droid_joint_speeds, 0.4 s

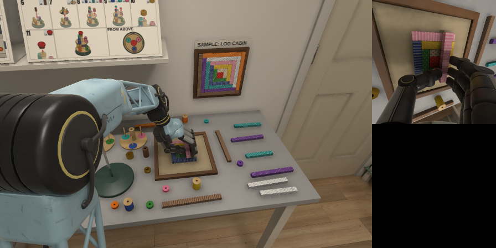R joints -19 15 -12 106 -21 55 88, 679 2 41, 14 -33 -93, 34 -87 36, 11, tips 0 7 166, 30 42 179, 0 42 179, -30 42 179. Torso joints 141. Camera 92 -165 679, 75 19 -63, 25 -97 1

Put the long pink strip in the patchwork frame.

[0.03, 0.02, 0.01, 0.01, 0.05, -0.02, -0.04, 1.00, 0.000, 0.000, 0.000, 0.000, 0.000, 0.000, 0.000, 0.000, 0.000, 0.000, 0.000, 0.000, 0.000]
